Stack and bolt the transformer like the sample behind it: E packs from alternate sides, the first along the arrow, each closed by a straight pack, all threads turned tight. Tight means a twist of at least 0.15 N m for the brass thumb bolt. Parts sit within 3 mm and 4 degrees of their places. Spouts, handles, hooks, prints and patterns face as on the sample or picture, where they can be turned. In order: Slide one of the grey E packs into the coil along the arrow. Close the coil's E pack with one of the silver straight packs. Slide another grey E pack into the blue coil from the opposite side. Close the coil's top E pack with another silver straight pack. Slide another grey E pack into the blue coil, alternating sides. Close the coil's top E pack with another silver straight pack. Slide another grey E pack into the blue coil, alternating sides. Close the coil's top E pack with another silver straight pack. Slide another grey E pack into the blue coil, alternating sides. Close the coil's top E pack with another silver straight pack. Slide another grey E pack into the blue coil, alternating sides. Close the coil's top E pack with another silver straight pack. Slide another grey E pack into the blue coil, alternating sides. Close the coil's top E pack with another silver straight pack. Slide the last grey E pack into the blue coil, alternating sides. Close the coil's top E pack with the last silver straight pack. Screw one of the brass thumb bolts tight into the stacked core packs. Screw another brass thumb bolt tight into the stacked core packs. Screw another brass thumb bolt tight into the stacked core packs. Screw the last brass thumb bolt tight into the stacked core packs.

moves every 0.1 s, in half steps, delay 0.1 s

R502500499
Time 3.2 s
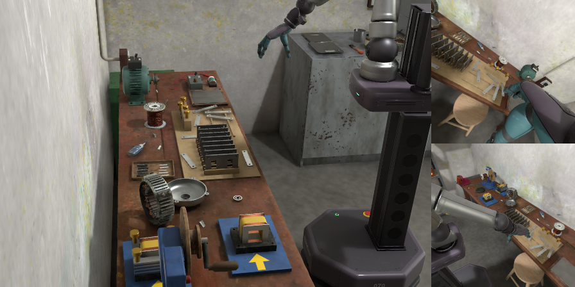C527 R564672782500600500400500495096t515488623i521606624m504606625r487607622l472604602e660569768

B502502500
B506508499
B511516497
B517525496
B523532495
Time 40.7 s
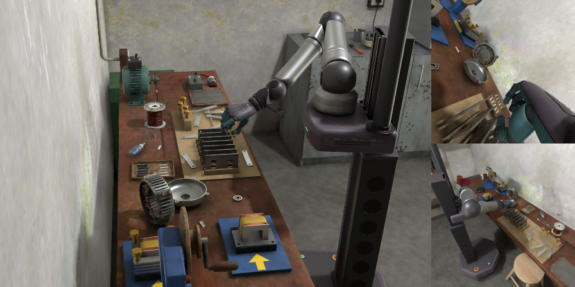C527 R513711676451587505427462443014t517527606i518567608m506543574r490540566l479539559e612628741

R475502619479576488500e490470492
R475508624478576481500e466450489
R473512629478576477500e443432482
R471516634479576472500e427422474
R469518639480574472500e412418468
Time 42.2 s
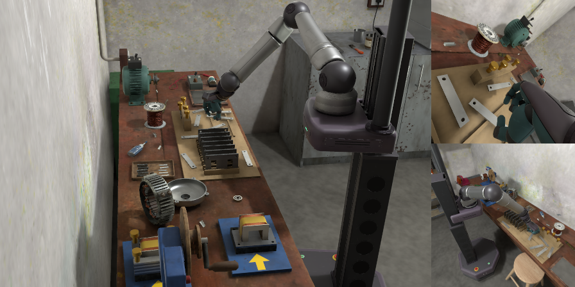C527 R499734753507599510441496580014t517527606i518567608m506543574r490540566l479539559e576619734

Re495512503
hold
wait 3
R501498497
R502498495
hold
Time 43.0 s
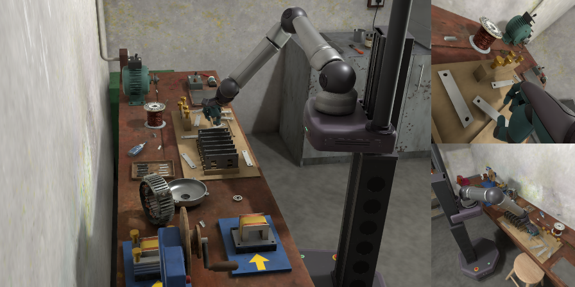C527 R499738753507599511441495581014t517527606i518567608m506543574r490540566l479539559e574623735

hold
R501498497
hold
hold
R503516497500512500500
R504532494499520503500
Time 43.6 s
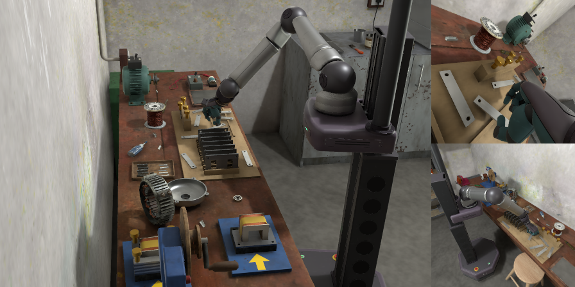C527 R499738752507599511441495581014t517527606i518567608m506543574r490540566l479539559e574623735

R503540492499520503500
R502534495e490536507
R504520498500504500500
hold
R502500499
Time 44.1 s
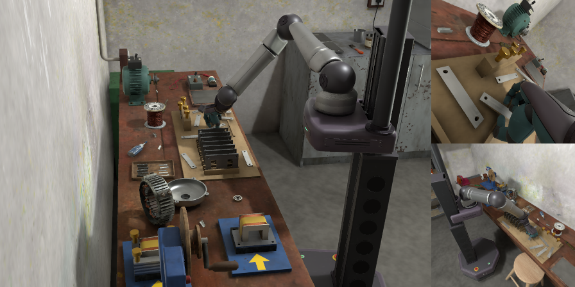C527 R500745751507599509450496586014t517527606i518567608m506543574r490540566l479539559e571629736

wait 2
Rt500499501
Rt501504500i500495500
hold
Ri500495500
Rt500502500i501495500
Rt500502501i501495500
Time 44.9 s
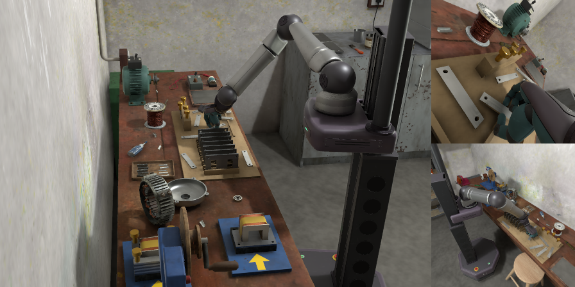C527 R500745751507599509450496586008t518530606i518563608m506543574r490540566l479539559e571630736

Rt500499500i500498499
Rt500502499i500497498m500500498r500500498l500500499
Rt500503498i500495497m500500497r500500497l500501498
Rt501504498i501495498m500500497
Rt500504498m500500497r500500497l500501498
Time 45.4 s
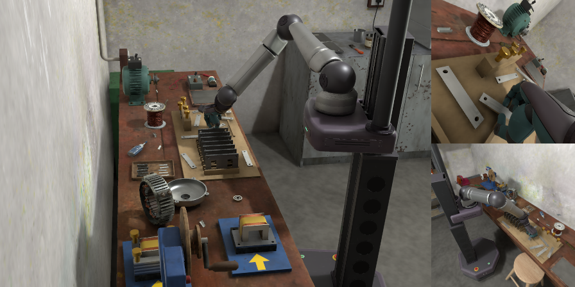C527 R500745751507599509450496586007t517531606i518562608m506543572r490540565l479539558e571629736

Rt500505498i501493497m500500497l500500498
Rr500501498l500500498
Rt500506497i501492496m500500498r500501498l500500498
hold
Rt501507497i502491496m500501498r500501498
Rt501508496i502490495l500501499
hold
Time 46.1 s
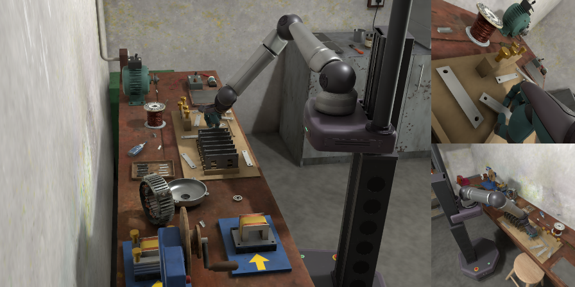C527 R500745751507599509450496586007t518531606i518562608m506544567r490542560l478540554e571629736

Rt501509496i502489495m500500498r500501498l500501498
hold
Rt501510495i502488494m500500498
Rt501511494i502487493r499500499
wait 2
R502492499m500501499r500501499l500501499
R502478499
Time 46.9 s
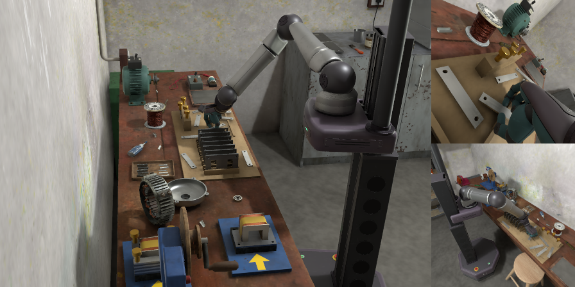C527 R500745751507599509450496586007t518531606i519561608m506545564r489542557l478541552e571629736

R502450499
R501420497e521440488
R502388495500502500500e530416480
R504372485e532404470
R514382449498504501500e527406463
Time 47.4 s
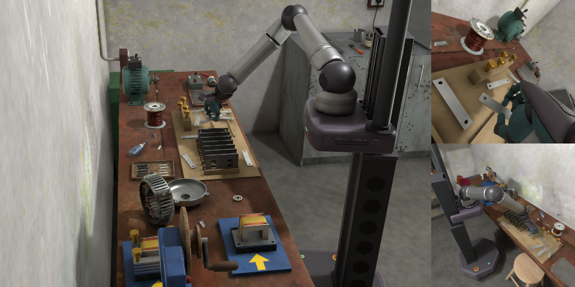C527 R500730751507599509450496587007t519531607i519561608m506545563r490543556l478542551e574620734

R524408410498506501500e517420461
R532446373497508499500e499444465
R536476358497508499500e481464469
R536494349496508500500e466480474
R538498348496508502500e456490476
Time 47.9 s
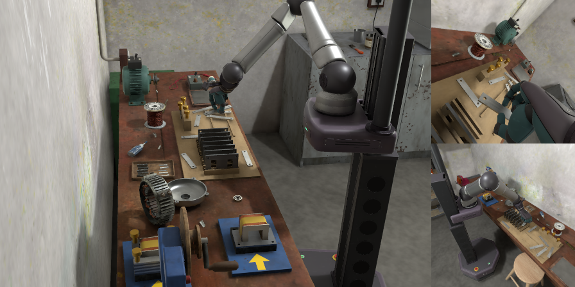C527 R506715728507600507455497589007t519531607i519561608m506545563r490543556l478542551e577604726

R538500348496510502500e444498475
R538500348496510502500e434504471
R538502348496510500500e425510466
R540502347496510500500e415518460
R540500347496510500500e408524452
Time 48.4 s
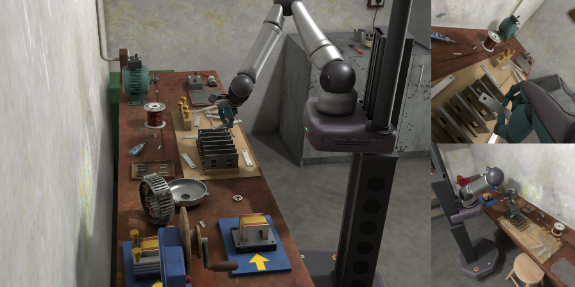C527 R514715695506600504462498592007t519531607i519561608m506545563r490543556l478542551e565603720

R539500350496510502500e401528442
R539500350496510502500e396534431
R541500349496510502500e394538419
R538500348496512500500e397540404
R538500348494512501500e404542392
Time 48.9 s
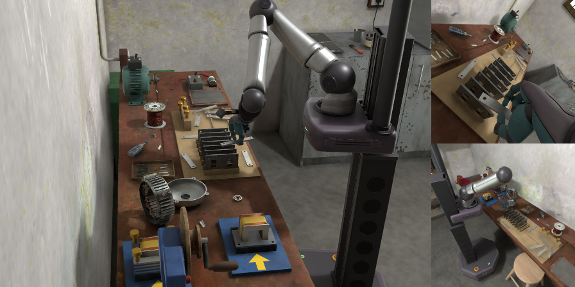C527 R523715661505600501469500595007t519531607i519561608m506545563r490543556l478542551e543609706

R538500348494510501500e413544383
R539500350496510502500e423544375
R540498352496510502500e436542365
R540500352496510502500e449540360
R540500352496510502500e462538359
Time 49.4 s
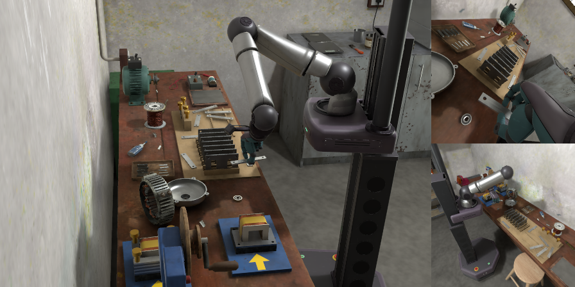C527 R531715627503600498477502597007t519531607i519561608m506545563r490543556l478542551e524618679

R540500352496510502500e476530357
R540498352496508502500e497506350
R540500352496508502500e509504353
R539508355496508502500e515518361
R537520364496506500500e517542373
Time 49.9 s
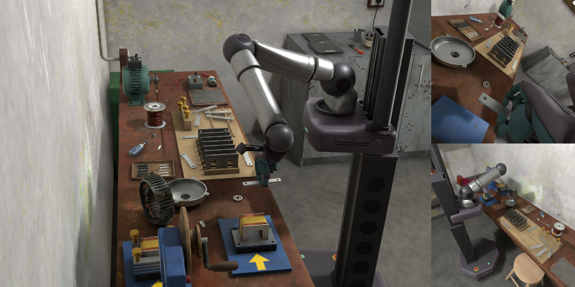C527 R540716594502600496484504599007t519531607i519561608m506545563r490543556l478542551e520623645

R528548399496506502500
R519570436496504502500
R509570472
R505552491t500512493i501488494m500500499r500500499
R502528499
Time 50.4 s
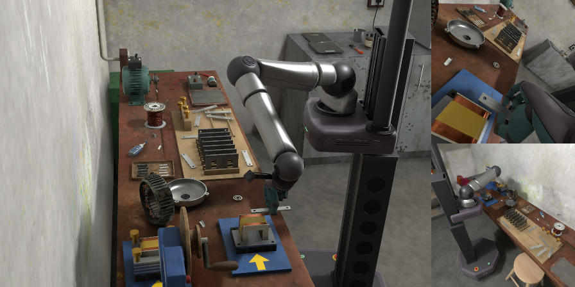C527 R545728576501600495488505599007t519531607i519561608m506545563r490543556l478542551e523634624

hold
hold
hold
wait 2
R500498504
R501498506
